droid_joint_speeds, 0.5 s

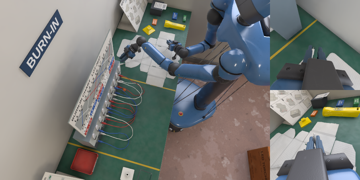R joints -38 -26 137 -70 -108 83, 322 -279 853, 43 -80 -42, -90 -41 -13, 11. L joints -36 41 64 -38 -81 57, 697 -63 850, 65 28 -71, 39 -92 -1, 22. Torso joints 547. Base. Camera 538 772 2066, 2 -43 -90, -100 -9 2

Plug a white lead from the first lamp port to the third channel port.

[0.01, 0.00, 0.00, 0.00, 0.00, 0.00, 1.00, 0.01, 0.05, -0.16, -0.01, 0.08, 0.06, 0.77, 0.000, 0.000, 0.000, 0.000]
